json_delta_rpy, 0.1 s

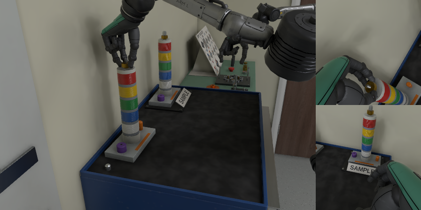R 425 -252 171, 7 49 -87, 99 -14 0, 39, tips 15 9 125, 15 84 126, 6 44 74, -10 40 66, -21 39 59. L 685 148 260, 0 1 -100, -87 49 0, 15, tips 17 -33 124, 25 -62 125, 5 -63 125, -10 -43 56, -22 -42 51. Base. Camera 399 823 461, 26 -87 -41, -96 -28 -3

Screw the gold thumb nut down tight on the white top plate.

{"left": {"rotation": {"roll": 0.0, "pitch": 0.0, "yaw": -1.1}, "grip": 0.00}}
